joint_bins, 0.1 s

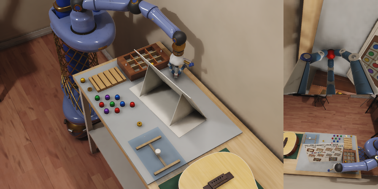R joints -49 81 -66 47 67 79 107, 622 299 34, 0 1 -100, -19 -98 -1, 22, tips 0 -18 147, 16 10 148, -17 10 148. Torso joints 531. Base. Camera 1756 -648 1441, -57 36 -73, 53 85 0

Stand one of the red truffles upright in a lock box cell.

128 128 128 128 128 128 128 10 128 130 127 126 127 127 131 126 127 128 128 128 128
